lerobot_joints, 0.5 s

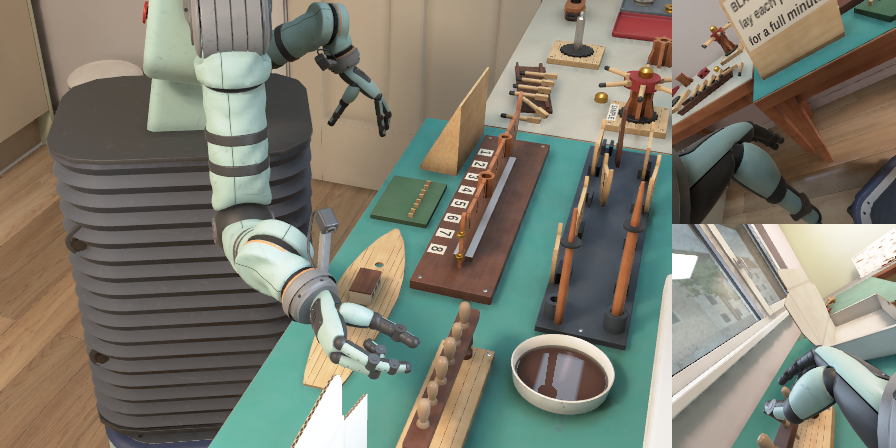R joints 11 3 85 119 47 -53 72, 246 -693 141, 92 -36 -18, -37 -93 -3, 15, tips 13 20 105, 13 59 105, 6 37 62. L joints -7 12 -21 142 43 -116 61, 292 143 -20, -23 -14 -96, -97 9 22, 81, tips 13 10 103, 18 -89 104, 3 -90 105. Torso joints 175. Base. Camera 116 -1398 764, 7 84 -54, 100 -9 -1
{"right_j1.pos": 11.4, "right_j2.pos": 2.8, "right_j3.pos": 84.9, "right_j4.pos": 118.6, "right_j5.pos": 47.1, "right_j6.pos": -52.6, "right_j7.pos": 72.1, "right_grip.pos": 18, "right_thumb_x.pos": 12.6, "right_thumb_y.pos": 20.4, "right_thumb_z.pos": 104.9, "right_index_x.pos": 12.7, "right_index_y.pos": 58.6, "right_index_z.pos": 105.4, "right_middle_x.pos": 5.7, "right_middle_y.pos": 36.9, "right_middle_z.pos": 61.8, "left_j1.pos": -7.2, "left_j2.pos": 11.7, "left_j3.pos": -20.6, "left_j4.pos": 141.9, "left_j5.pos": 42.6, "left_j6.pos": -115.5, "left_j7.pos": 60.6, "left_grip.pos": 100, "left_thumb_x.pos": 12.7, "left_thumb_y.pos": 10.3, "left_thumb_z.pos": 103.3, "left_index_x.pos": 17.8, "left_index_y.pos": -89.1, "left_index_z.pos": 104.3, "left_middle_x.pos": 3.4, "left_middle_y.pos": -89.5, "left_middle_z.pos": 105.2, "t1.pos": 175.4, "forward.pos": 0.0, "left.pos": 0.0, "turn_left.pos": 0.0}

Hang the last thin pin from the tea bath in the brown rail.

{"right_j1.pos": 8.5, "right_j2.pos": 6.5, "right_j3.pos": 87.3, "right_j4.pos": 126.8, "right_j5.pos": 50.5, "right_j6.pos": -65.0, "right_j7.pos": 83.2, "right_grip.pos": 22, "right_thumb_x.pos": 12.7, "right_thumb_y.pos": 18.2, "right_thumb_z.pos": 104.8, "right_index_x.pos": 12.6, "right_index_y.pos": 60.6, "right_index_z.pos": 105.4, "right_middle_x.pos": 5.7, "right_middle_y.pos": 37.0, "right_middle_z.pos": 61.4, "left_j1.pos": -7.2, "left_j2.pos": 11.7, "left_j3.pos": -20.6, "left_j4.pos": 141.8, "left_j5.pos": 42.6, "left_j6.pos": -115.4, "left_j7.pos": 60.5, "left_grip.pos": 100, "left_thumb_x.pos": 12.7, "left_thumb_y.pos": 10.3, "left_thumb_z.pos": 103.3, "left_index_x.pos": 17.8, "left_index_y.pos": -89.0, "left_index_z.pos": 104.3, "left_middle_x.pos": 3.4, "left_middle_y.pos": -89.5, "left_middle_z.pos": 105.2, "t1.pos": 175.4, "forward.pos": 0.0, "left.pos": -0.1, "turn_left.pos": 0.0}
